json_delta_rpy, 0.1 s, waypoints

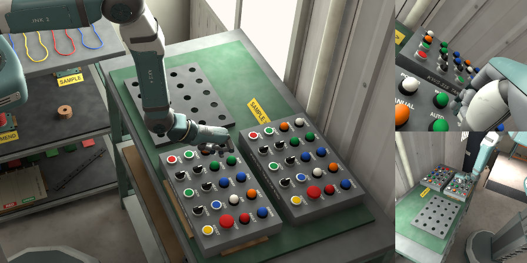R 558 -285 108, 25 -15 -96, 82 -50 29, 0, tips 21 43 80, 18 45 123, 6 44 74. Camera -113 -1072 1276, 41 56 -72, 82 -58 2

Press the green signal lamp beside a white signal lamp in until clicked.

{"arm": {"position": {"x": 15.9, "y": -3.5, "z": -2.5}, "rotation": {"roll": 0.0, "pitch": 0.0, "yaw": -0.5}, "thumb": {"thumb_x": 0.2, "thumb_y": 1.2, "thumb_z": 0.1}, "index": {"index_x": -0.2, "index_y": 1.5, "index_z": 0.2}, "middle": {"middle_x": 0.0, "middle_y": 0.0, "middle_z": 0.6}}}
